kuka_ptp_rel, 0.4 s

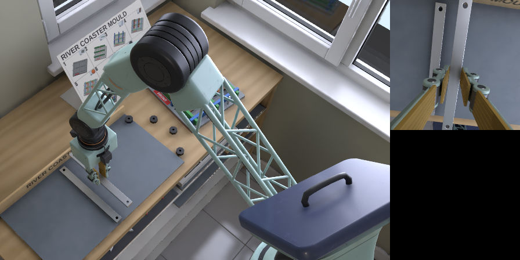R joints -11 39 116 -1 24 12, 702 131 879, 1 0 -100, 0 -100 0, 23. Torso joints 121. Camera 72 567 2289, 30 -47 -83, -76 -65 9

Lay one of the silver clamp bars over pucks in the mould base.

PTP_REL {A1 5.60, A2 -2.22, A3 0.43, A4 0.21, A5 1.90, A6 -4.97}
GRIP(0.5)
